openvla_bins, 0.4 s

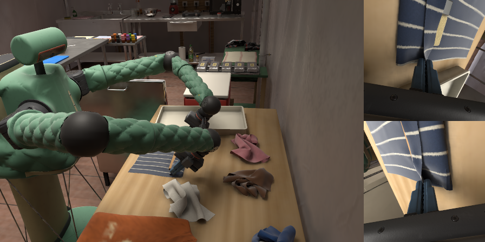R -32 200 1189, -64 61 46, 74 64 17, 2. L 19 72 1435, -55 69 48, -81 -57 -12, 1. Base. Camera 746, -4 -89 -46

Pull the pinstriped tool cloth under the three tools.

125 116 121 121 144 98 0 126 114 123 123 141 104 0 128 128 128
